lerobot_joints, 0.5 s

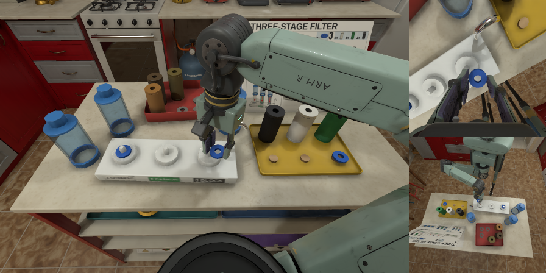R joints 65 112 -63 132 -56 94 -86, 523 49 110, 0 -1 -100, -35 -94 0, 37. Torso joints 605. Base. Head 13 48. Camera 233 17 473, 65 15 -74, 22 -98 0
{"j1.pos": 64.9, "j2.pos": 111.6, "j3.pos": -62.7, "j4.pos": 132.2, "j5.pos": -56.3, "j6.pos": 94.2, "j7.pos": -85.8, "grip.pos": 31, "t1.pos": 605.1, "forward.pos": 0.0, "left.pos": 0.0, "turn_left.pos": 0.0, "pan.pos": 12.7, "tilt.pos": 48.0}

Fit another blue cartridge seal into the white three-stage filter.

{"j1.pos": 40.7, "j2.pos": 111.0, "j3.pos": -65.6, "j4.pos": 126.1, "j5.pos": -58.8, "j6.pos": 95.6, "j7.pos": -67.9, "grip.pos": 29, "t1.pos": 606.0, "forward.pos": 0.0, "left.pos": 0.0, "turn_left.pos": 0.0, "pan.pos": 12.5, "tilt.pos": 47.9}
